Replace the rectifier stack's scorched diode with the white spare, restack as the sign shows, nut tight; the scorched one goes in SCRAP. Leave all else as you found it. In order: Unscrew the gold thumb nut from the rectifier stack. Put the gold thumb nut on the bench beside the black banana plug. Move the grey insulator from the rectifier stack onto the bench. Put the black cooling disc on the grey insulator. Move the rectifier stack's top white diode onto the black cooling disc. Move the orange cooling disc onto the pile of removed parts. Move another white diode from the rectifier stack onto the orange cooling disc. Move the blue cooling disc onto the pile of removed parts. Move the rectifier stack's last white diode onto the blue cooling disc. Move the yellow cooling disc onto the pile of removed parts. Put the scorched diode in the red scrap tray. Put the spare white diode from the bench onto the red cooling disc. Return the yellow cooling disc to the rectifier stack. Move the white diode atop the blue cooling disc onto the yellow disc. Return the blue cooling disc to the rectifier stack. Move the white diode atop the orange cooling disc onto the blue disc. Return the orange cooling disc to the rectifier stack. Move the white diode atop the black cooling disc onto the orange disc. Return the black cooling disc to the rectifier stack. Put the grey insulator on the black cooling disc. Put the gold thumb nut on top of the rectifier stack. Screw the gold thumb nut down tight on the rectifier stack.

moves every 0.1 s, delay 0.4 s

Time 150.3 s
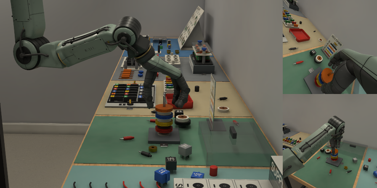C517 R518603560500600500594500534067t519513649i528599650m505599650r484599646e414565577

Rt500507500i500495500m500494500r500495500
Rt500510500i500491500m500491500r500491500
Rt500511500i500489500m500489500r500490500
Rt500502500i500499500m500499500r500494499
Rt500506499i499497499m500498499r500496499
Rt501513497i499494498m500497498
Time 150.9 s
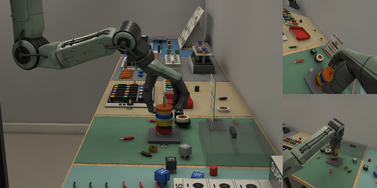C517 R519604560500600500594500534056t519519649i528594650m505594650r484595646e414565577

Rt501517496i500490498m500495498
Rt501515497i500491499
Rt501516497i500488499m500492499r500498500
hold
Rt501516497r500498500
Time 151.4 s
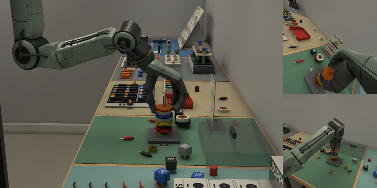C517 R518604560500600500594500534047t520525648i527591649m505591650r484587645e413565577

Rt501517497
R500498500
R500491500
R500481500
R500468500
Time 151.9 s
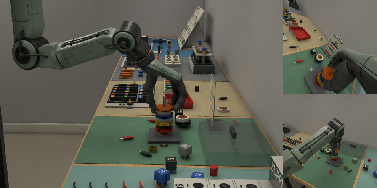C517 R519604560500600500594500534046t520525648i527590650m505590650r484585645e414565577

R500460501
R502463504500501501500
R507470510500503501500
R518480522501507500500
R527490534501511500500
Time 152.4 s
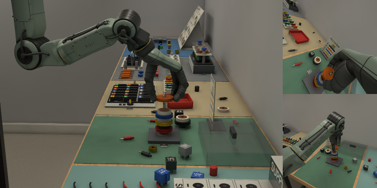C517 R519591560501600500594499534046t520525648i527590650m505590650r484585645e417565575

R529503538500512500500
R527516536500511500500
R521531528500509499500
R514543519500506499500
R507551511500504499500
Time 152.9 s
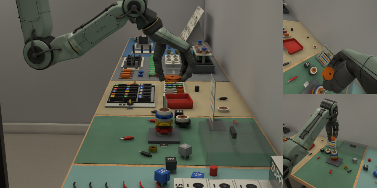C517 R528583574500600500598500519046t520524648i527590650m505590650r484585645e424564575

R504552506
R502548502
R500540500t500517497
R499528499
R499516499t500513498i500492499m500495499
